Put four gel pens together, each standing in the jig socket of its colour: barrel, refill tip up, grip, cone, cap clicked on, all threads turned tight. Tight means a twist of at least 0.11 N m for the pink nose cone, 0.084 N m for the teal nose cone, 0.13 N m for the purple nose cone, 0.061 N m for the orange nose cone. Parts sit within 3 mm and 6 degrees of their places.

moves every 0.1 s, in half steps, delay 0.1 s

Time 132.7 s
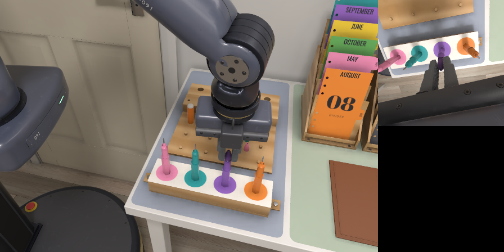C543 R516606346501599514599500487012e455491357

R498500502499444492500
R499500506499430492500
R499502508498424490500
R499502508500422490500
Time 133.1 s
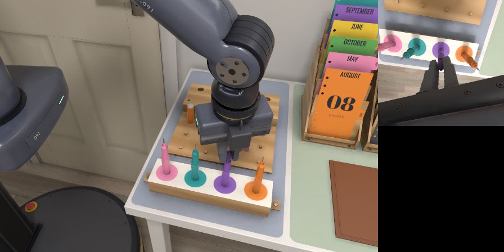C543 R516606347501599514597495524012e455491357

R499500506498424490500
R498500502496434490500
R498500500493444493500
R499502496484460499500
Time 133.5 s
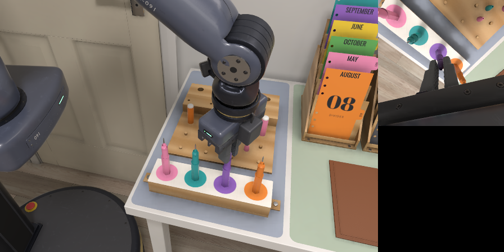C543 R516606348501599513569490572012e455491357

R499502494478472501500
R500502498486486500500
R498502498496496501500
hold
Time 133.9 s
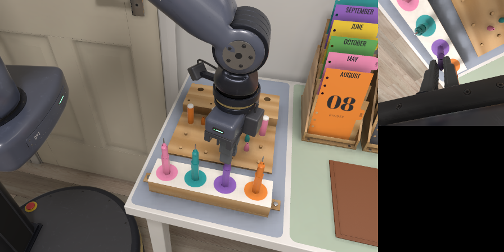C543 R516607347499600501550499586012e455491361

hold
R498502500500534500497
R498502500500568500500
R498502500500592500500
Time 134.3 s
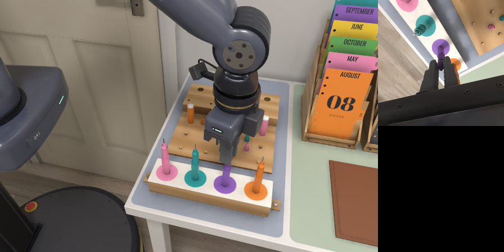C543 R516607347499600501558500581012e456491361

R498502498500604500500
R498500498500612500500
R498500500500614502500
R498502500500614502500
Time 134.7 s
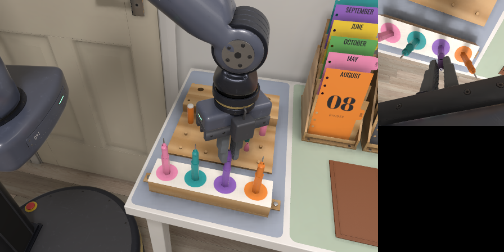C543 R516607347500600501598500522012e455491361

R498500500498612500500
R498500498498610500500
R498500498500610500500
R498500500500612500500
